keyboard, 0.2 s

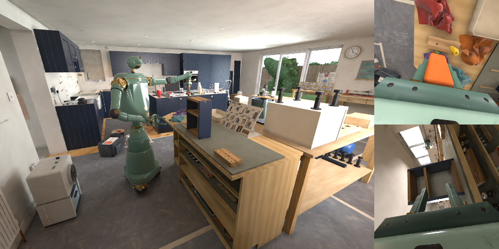R -214 443 1396, 94 0 -34, 0 100 0, 46. L 20 255 2217, 1 100 0, 37 0 -93, 42. Base. Camera 1431, 0 32 95, 100 1 0

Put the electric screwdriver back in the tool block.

R> a1 f18 L> d1 f18 s1 x10
